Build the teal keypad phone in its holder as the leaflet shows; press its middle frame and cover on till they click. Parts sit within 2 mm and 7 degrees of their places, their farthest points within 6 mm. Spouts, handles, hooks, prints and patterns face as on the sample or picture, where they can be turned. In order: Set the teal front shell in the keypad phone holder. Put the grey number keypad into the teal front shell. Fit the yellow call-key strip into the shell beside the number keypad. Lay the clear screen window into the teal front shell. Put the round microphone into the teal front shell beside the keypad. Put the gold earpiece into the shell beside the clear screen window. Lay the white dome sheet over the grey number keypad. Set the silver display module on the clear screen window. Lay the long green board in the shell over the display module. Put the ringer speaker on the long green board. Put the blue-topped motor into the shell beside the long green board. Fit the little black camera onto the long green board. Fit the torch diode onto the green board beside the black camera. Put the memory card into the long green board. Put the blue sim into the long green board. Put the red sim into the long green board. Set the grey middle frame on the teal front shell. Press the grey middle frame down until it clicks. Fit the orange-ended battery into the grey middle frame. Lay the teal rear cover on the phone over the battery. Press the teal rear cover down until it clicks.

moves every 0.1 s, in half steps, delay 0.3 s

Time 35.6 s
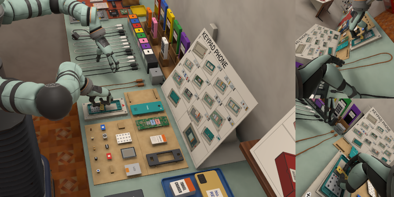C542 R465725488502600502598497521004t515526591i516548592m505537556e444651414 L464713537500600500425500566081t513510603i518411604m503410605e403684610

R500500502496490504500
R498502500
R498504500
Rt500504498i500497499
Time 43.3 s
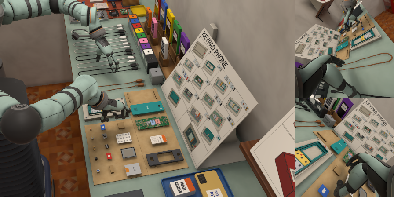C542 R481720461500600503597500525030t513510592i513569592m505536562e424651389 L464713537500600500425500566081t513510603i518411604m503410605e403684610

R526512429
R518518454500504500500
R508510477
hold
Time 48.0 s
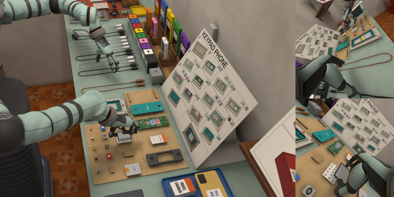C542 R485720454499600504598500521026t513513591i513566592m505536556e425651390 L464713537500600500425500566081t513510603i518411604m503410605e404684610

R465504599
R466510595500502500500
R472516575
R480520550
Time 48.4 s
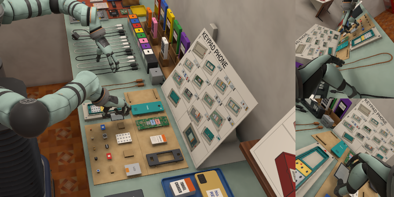C542 R477721476499600504598500521026t513513591i513566592m505536556e438650404 L464713537500600500425500566081t513510603i518411604m503410605e404684610

R488512525
hold
hold
hold
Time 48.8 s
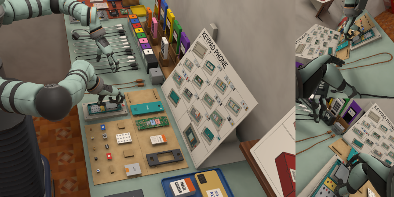C542 R473725491499600504598500520026t513513591i513566592m505536556e445652415 L464713537500600500425500566081t513510603i518411604m503410605e404684610

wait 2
R500498498
hold
Rt499503499m500501500
R498496498
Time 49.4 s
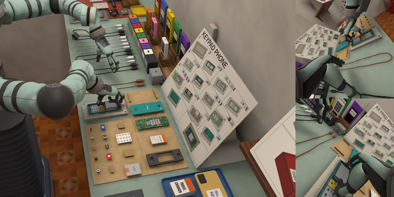C542 R472725491499600504598500520026t513513591i513566592m505536556e445652415 L464713537500600500425500566081t513510603i518411604m503410605e404684610

hold
hold
hold
hold
hold
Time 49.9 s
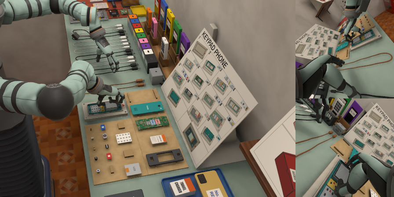C542 R473725491499600504598500520026t513513591i513566592m505537556e445652415 L464713537500600500425500566081t513510603i518411604m503410605e404684610

R498500500504500498500
R498500500508500497500
R498502498
R498502498
R498502500
hold
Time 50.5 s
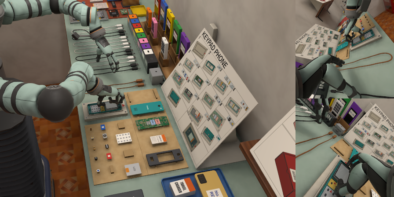C542 R473726491500600507598498520026t513513591i513566592m505537556e444653413 L464713537500600500425500566081t513510603i518411604m503410605e404684610

hold
R498498500
hold
hold
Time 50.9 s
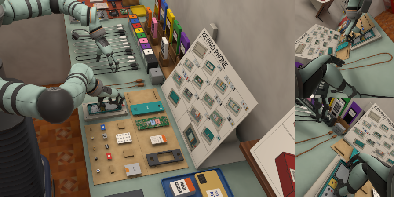C542 R473727491500600508598498520026t513513591i513566592m505537556e444654414 L464713537500600500425500566081t513510603i518411604m503410605e404684610

Rt499502499i500497499
Rt500501500i500499500
Rt500499500i500501500
Rt499498500i500501500
Rt500498500i500502500
Rt500498500m500500503
Rm500499504
Rm500500504
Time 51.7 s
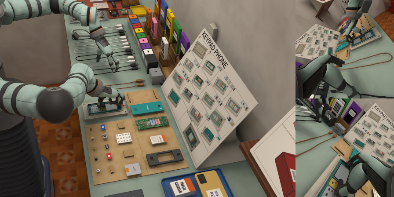C542 R473727491500600508598498520028t512511591i513568592m505537556e444654414 L464713537500600500425500566081t513510603i518411604m503410605e404684610

Rm500500504
R498492498
R498486498
R498482498
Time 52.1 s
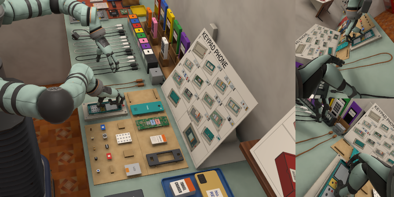C542 R473727491500600507598498520030t513510591i513569592m505537560e444654414 L464713537500600500425500566081t513510603i518411604m503410605e404684610

R498480498
R498482498
R500486496
hold
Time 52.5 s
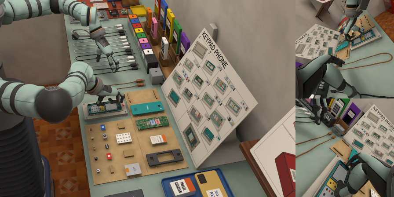C542 R473724490500600508598498520030t513510591i513569592m505537562e444652413 L464713537500600500425500566081t513510603i518411604m503410605e404684610

hold
R498496500
hold
R496498498
R488502499496500500500
R482506500492500501500
R478508500490500501500
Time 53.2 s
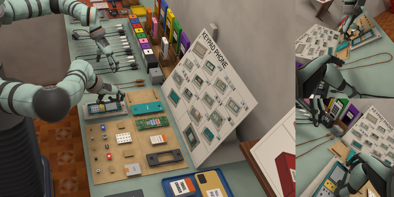C542 R473722490500600508598498520030t513510591i513569592m505537562e443652412 L464713537500600500425500566081t513510603i518411604m503410605e404684610

R480508500490500501500
R488504501
R494498501
hold
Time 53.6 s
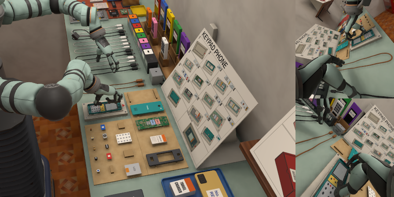C542 R469724489500600502598500520030t513510591i513569592m505537562e444651415 L464713537500600500425500566081t513510603i518411604m503410605e404684610

hold
R498502500
R498508500498500502500
R498508500
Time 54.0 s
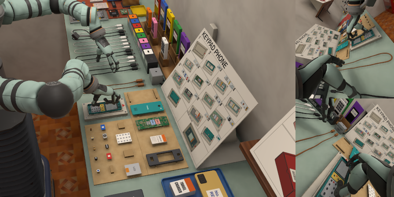C542 R468725489500600500598500520030t513510591i513569592m505537562e444651415 L464713537500600500425500566081t513510603i518411604m503410605e404684610

R498504500500500500500
hold
hold
R496498500
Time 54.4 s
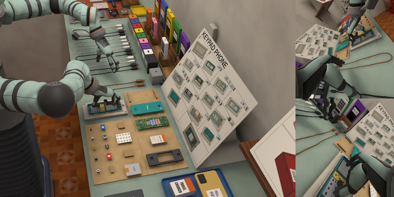C542 R468727490499600500598501520030t513510591i513569592m505537562e445652416 L465713537500600500425500566081t513510603i518411604m503410605e404684610

R494498499
hold
R494496499
hold
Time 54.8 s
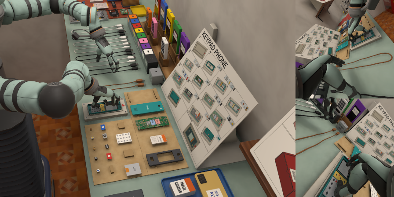C542 R468727489499600500598501520030t513510591i513569592m505537562e445652416 L464713537500600500425500566081t513510603i518411604m503410605e404684610

R494496499
hold
hold
R498492500
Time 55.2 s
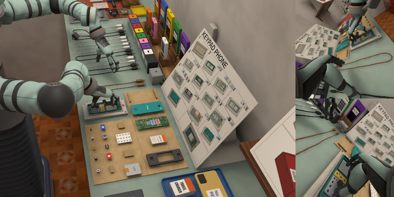C542 R467727489499600500598501520030t513510591i513569592m505537562e445652416 L464713537500600500425500566081t513510603i518411604m503410605e404684610

R498486500
R499478492
R501474484
R501480488
